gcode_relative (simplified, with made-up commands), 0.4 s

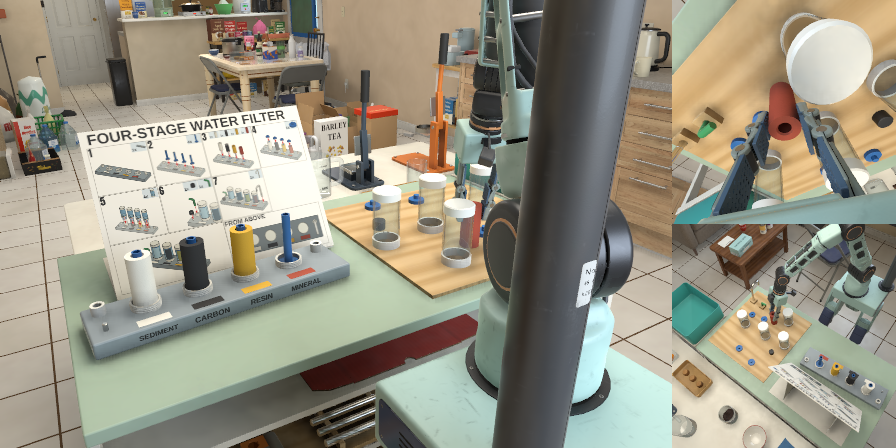R 445 -275 86, 24 -11 -96, 41 91 -1, 36. Base. Camera -300 415 483, 81 -43 -39, -47 -88 -2

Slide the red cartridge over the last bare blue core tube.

G91 G1 X5.6 Y8.3 Z57.4 A0.0 B0.0 C0.8 S26.9
